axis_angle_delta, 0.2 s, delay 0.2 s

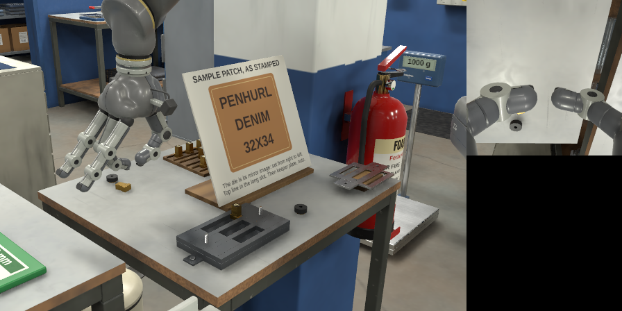R 706 -88 94, 8 -3 -100, 60 80 2, 13, tips 0 -19 158, 30 119 162, 0 17 160, -30 122 159. Base. Camera 418 760 446, 11 -93 -35, -99 -12 1

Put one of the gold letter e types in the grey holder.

position: 0.4 -0.7 0.2; rotation: -0.03 0.25 0.97 1.0; gripper: 1.5; thumb: 0.0 -0.1 0.0; index: 0.0 0.7 -0.6; middle: 0.0 0.1 0.0; ring: 0.0 0.1 -0.2
base: 0.0 0.0 0.0
